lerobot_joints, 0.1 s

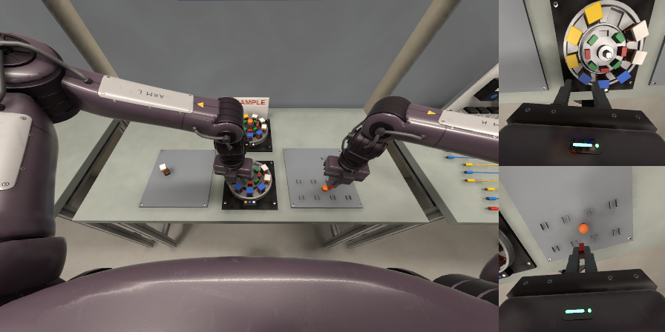R joints 109 64 -119 117 -75 1 -27, 407 -289 92, 0 0 -100, -21 -98 0, 9. L joints 106 19 -115 108 -66 8 -11, 415 45 91, 1 0 -100, -15 -99 0, 39. Torso joints 779. Base. Head 0 55. Camera 127 -3 611, 56 0 -83, 0 -100 0
{"right_j1.pos": 108.6, "right_j2.pos": 64.1, "right_j3.pos": -119.4, "right_j4.pos": 117.3, "right_j5.pos": -75.2, "right_j6.pos": 1.2, "right_j7.pos": -26.7, "right_grip.pos": 8, "left_j1.pos": 106.4, "left_j2.pos": 19.1, "left_j3.pos": -115.5, "left_j4.pos": 108.2, "left_j5.pos": -66.4, "left_j6.pos": 8.1, "left_j7.pos": -11.3, "left_grip.pos": 36, "t1.pos": 779.4, "forward.pos": 0.0, "left.pos": 0.0, "turn_left.pos": 0.0, "pan.pos": 0.0, "tilt.pos": 55.4}

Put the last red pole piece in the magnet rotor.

{"right_j1.pos": 108.2, "right_j2.pos": 58.3, "right_j3.pos": -116.7, "right_j4.pos": 116.3, "right_j5.pos": -76.1, "right_j6.pos": 3.9, "right_j7.pos": -12.8, "right_grip.pos": 0, "left_j1.pos": 109.2, "left_j2.pos": 26.1, "left_j3.pos": -119.5, "left_j4.pos": 109.8, "left_j5.pos": -64.9, "left_j6.pos": 8.8, "left_j7.pos": -25.8, "left_grip.pos": 36, "t1.pos": 778.3, "forward.pos": 0.0, "left.pos": 0.1, "turn_left.pos": 0.0, "pan.pos": 0.1, "tilt.pos": 55.4}
